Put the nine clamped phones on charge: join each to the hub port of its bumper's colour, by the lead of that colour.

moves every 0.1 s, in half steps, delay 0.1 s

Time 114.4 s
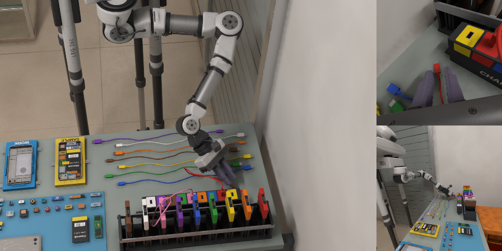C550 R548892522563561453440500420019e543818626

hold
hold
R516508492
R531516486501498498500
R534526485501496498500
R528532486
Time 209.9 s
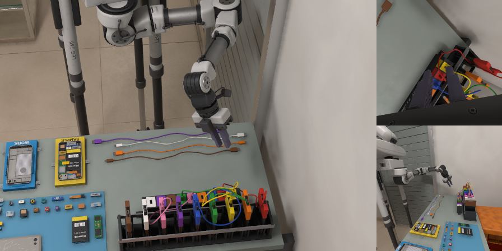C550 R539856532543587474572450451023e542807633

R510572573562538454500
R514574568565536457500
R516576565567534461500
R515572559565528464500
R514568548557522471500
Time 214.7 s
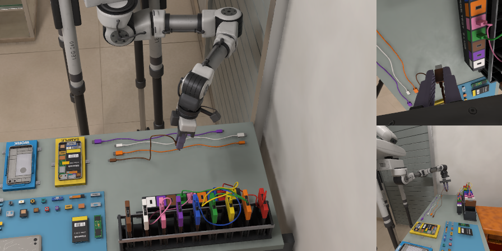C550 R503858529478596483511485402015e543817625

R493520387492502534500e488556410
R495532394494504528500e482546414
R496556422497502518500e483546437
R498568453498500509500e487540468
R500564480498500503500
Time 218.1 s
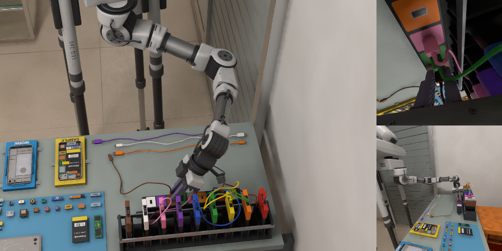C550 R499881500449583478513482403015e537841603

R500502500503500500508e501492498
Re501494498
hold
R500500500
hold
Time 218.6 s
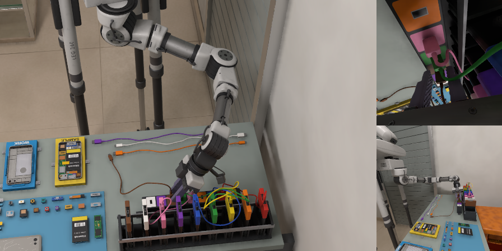C550 R499881500449583478513483402025e537839602

R500500500500500497500
R500500500502498484500
R498498499505496471500
R496498499507494465500
R497498500509494464500
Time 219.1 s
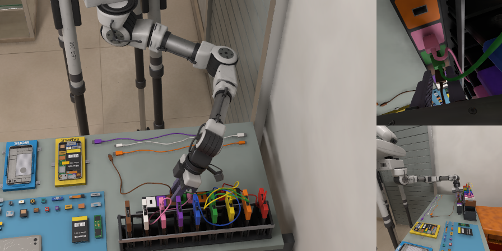C550 R499881499460589479512483402023e538835601

R498498499513496467500e495442464
R498498499515496471500
R498500499518498473500
R500498497518498476500
R500498497517498480500
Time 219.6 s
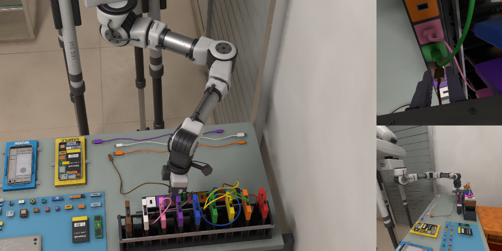C550 R499880499489599489512490401023e536821591

R501498498516500485500
R501500498510500493500
R498500499504500498500
hold
R500500500500500500477
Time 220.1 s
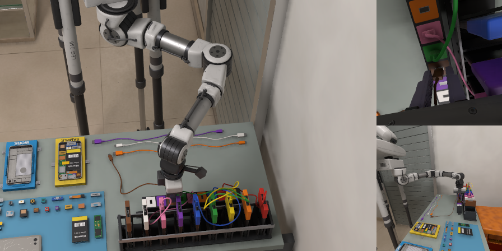C550 R499880499500600500513500401023e532817583

hold
hold
hold
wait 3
R500504500
R500510500
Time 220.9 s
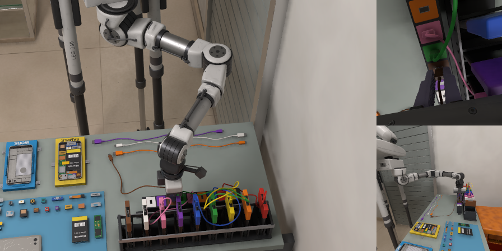C550 R499880498500600500513500401015e532817583

R500514500
R499522502e500504500
R499528502e500506500
R499530502
R499528502
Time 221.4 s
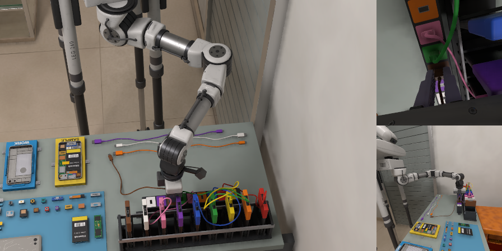C550 R499881498500600499513499401015e532817583

hold
R499518502
R499506502
R499502502
R499498502
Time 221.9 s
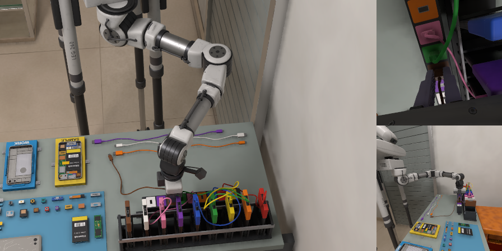C550 R499881498500600500513500401015e532817583

hold
hold
R499498502502500501510
R499498502502500501508
hold
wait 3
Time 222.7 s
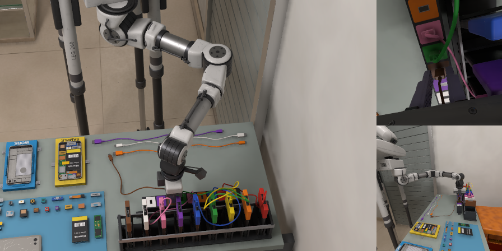C550 R499881499500600500513500401023e532817583

R506486499
R513460500
R520434507e505462514
R524414518501496498500e506446522
R515416544501486498496
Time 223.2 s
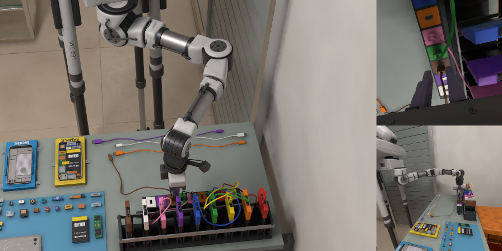C550 R502870500500600500513500401023e532813584

R495438579506472499500
R479464604510460497500e521468568
R470484613511454496500e517468568
R460498610515446496500e511472556
R452508604518436496500e504476538
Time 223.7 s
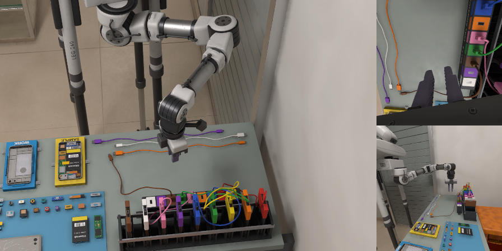C550 R498858524502600506545505411019e537802600

R442518589523430492500e498476513
R429528574527428491500e490478483
R416536554530428490500e483484452
R408542536534432488500e477496425
R406548522537436488500e468512406
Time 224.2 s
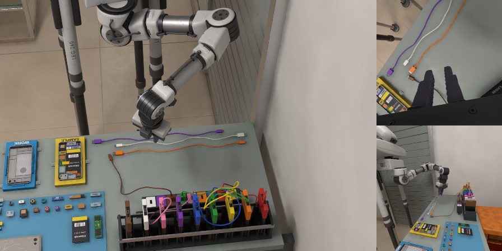C550 R480865544499596529590513459019e536795600

R406552512541438489500e465524403
R411554505544440491500e463540407
R417556500546444492500e461558413
R428558496545452494500e464564428
R441558495541462496500e469564444
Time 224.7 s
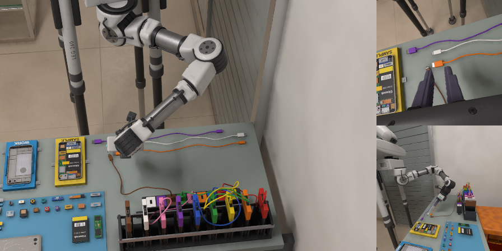C550 R456880546484578560598507518019e526804575

R461554495528474496500
R480550497514488498500
R493538500506496499500
hold
R500504500
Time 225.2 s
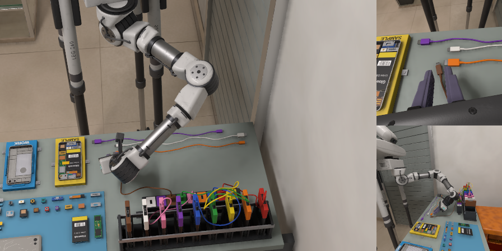C550 R449892545475566570594499534019e520818565

hold
hold
R494504508502498501500
R490512517505496504500
R489520522508494503500
R487524520508494503500
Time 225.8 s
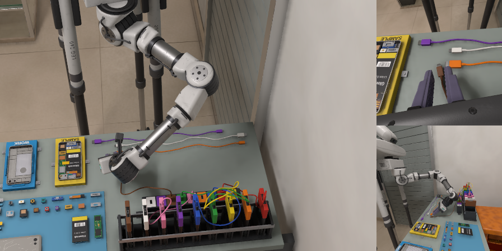C550 R447894547473565571593500536019e520820566

R490524517506496502500
R493524512e498512499
R496522505e498510499
R499516502e498508499
Re500500500
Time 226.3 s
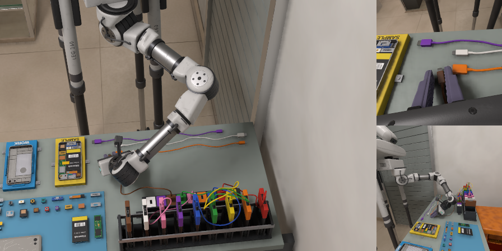C550 R445900551470562573592500539019e520825566

R500506500500498500500
R500506500500498500481
hold
hold
hold
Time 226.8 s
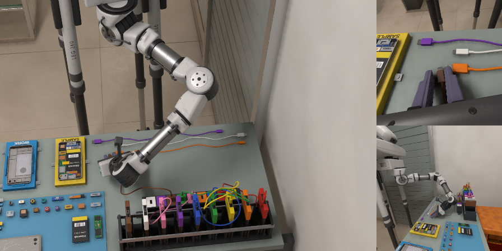C550 R445901551469561573592499539018e520825566

hold
hold
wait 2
R499478494497500498500
R504450485493496492500
R513434462490488477500e500424500
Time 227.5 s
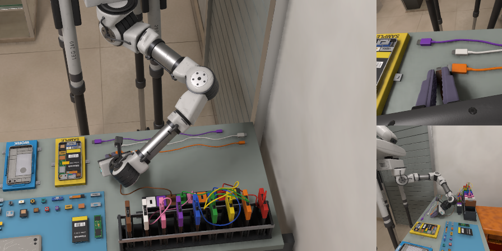C550 R445899551470562572592499539011e520823566

R524430438483480462500e488400493
R529434422478472453500e478390493
R532438414475468451500e472394497
R532440411472466451500e473416499
R532442409471466453500e481454498
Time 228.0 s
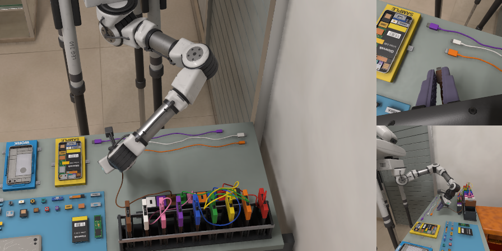C550 R451881534481582554577478559011e517798566

R530444407472464454500e486484492
R530446407472462454500e482496484
R528448406472464454500e467486475
R527448405472464454500e454480465
R522448404473464449500e440480457
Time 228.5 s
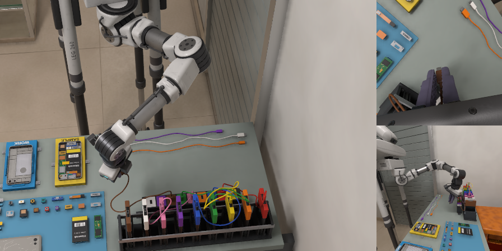C550 R459865508507596527540473587011e510791562

R524454405474466448500e423476452
R523456407474468448500e411474452
R520458410474470448500e403484452
R516472419477474450500e405500453
R513492432480480457500
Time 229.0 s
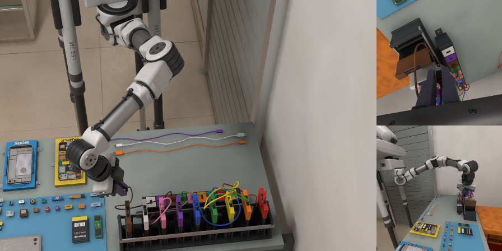C550 R465851483545589511499488599011e489785550

R509520462488488473500
R505540486
R504530498
hold
R499502502
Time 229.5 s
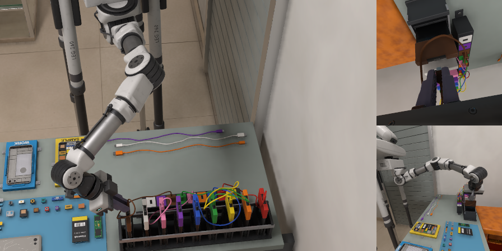C550 R467854473561579508488499599011e478791544

hold
R500502500
hold
hold
R500502500
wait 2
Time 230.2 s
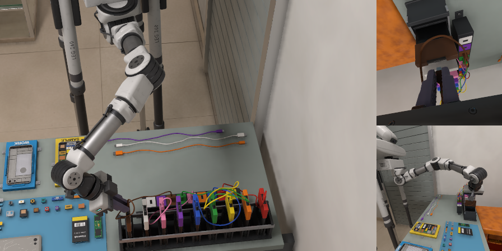C550 R466855473561579508488499599011e478791544

hold
R497506498
R495510496
R496512499
R497510500
R500508500
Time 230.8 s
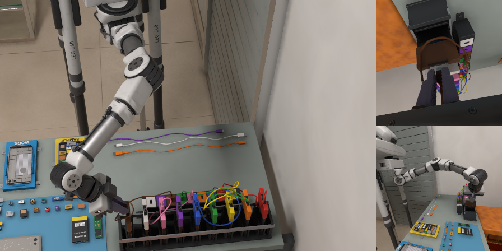C550 R466856473561579508488499599011e478792543

R500508500
R500510500
R500514500
R500518500
R500522500
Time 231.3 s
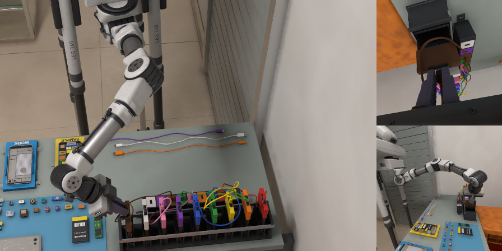C550 R466858473561579508488499599011e477793543

R500526500
R500532500e501508498
hold
hold
R500520500
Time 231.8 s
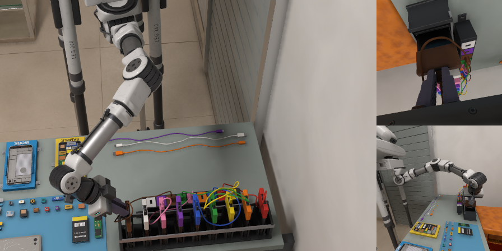C550 R466859473563577507488501599011e476793542

R500510500
R500504500
R500500500
hold
hold
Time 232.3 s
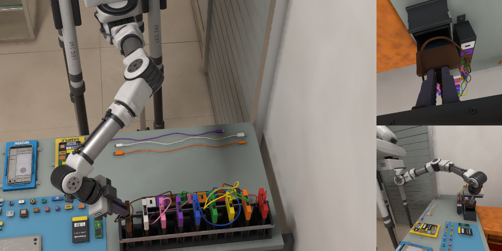C550 R466859473561579508488499599011e477793543

hold
hold
R498498499
hold
hold
R498498499500500500510
R498498499500500500508
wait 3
